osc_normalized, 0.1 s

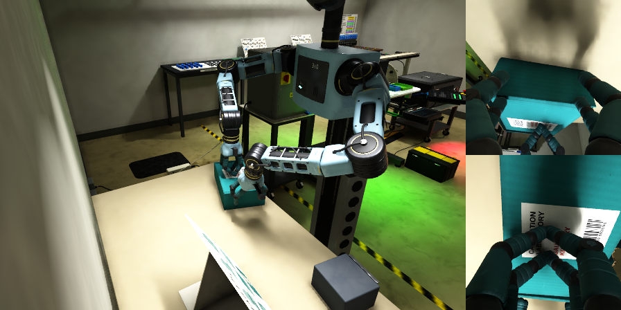R 418 -39 90, 2 2 -100, -100 -2 -2, 0, tips 19 -1 129, 19 7 131, -19 6 132, -19 0 127. L 411 118 77, -3 -42 -91, 100 2 -4, 80, tips 18 48 131, 19 -48 131, -19 -56 129, -19 49 131. Base. Camera 747 928 689, -29 -84 -46, -94 33 -1

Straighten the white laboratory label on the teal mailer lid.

[-0.050, 0.000, -0.002, 0.000, 0.000, 0.000, 1.00, 0.000, 0.000, 0.000, 0.000, 0.000, 0.000, 0.000, 0.000, 0.000, 0.000, 0.000, 0.000, 0.000, 0.000, 0.000, 0.000, 0.000, 0.000, -0.44, 0.000, 0.000, 0.000, 0.000, 0.000, 0.000, 0.000, 0.015, 0.006, 0.000, 0.000, 0.000, 0.000, 0.000, 0.000]
